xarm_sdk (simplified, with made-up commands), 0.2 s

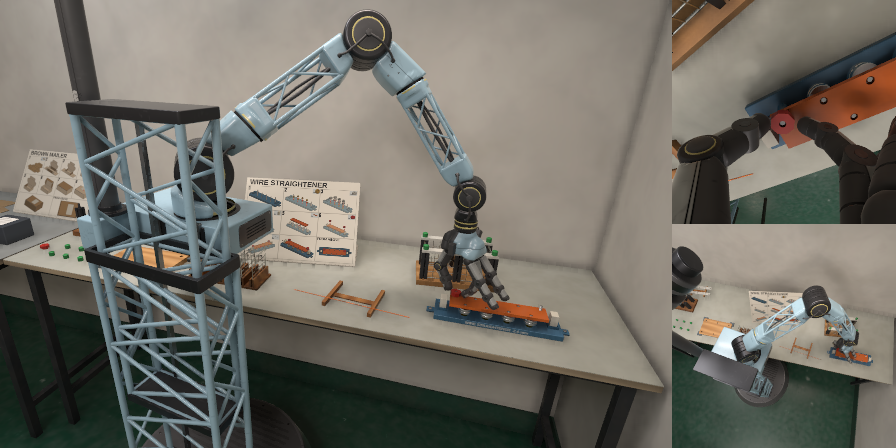R 373 -597 78, 0 -1 -100, -37 -93 1, 30, tips 0 -28 176, 30 122 159, 0 26 178, -30 122 160. Base. Camera -694 -687 653, 85 38 -36, 41 -91 2
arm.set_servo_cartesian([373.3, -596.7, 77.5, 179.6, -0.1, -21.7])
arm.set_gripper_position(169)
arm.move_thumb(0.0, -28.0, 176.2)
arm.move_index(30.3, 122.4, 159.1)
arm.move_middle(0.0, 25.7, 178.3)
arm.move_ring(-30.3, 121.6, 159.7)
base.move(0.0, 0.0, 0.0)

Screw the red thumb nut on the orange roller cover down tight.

arm.set_servo_cartesian([373.0, -596.0, 73.3, 179.6, -0.1, -21.8])
arm.set_gripper_position(56)
arm.move_thumb(0.0, -22.0, 176.2)
arm.move_index(30.3, 124.6, 157.0)
arm.move_middle(0.0, 20.7, 178.2)
arm.move_ring(-30.3, 124.7, 156.5)
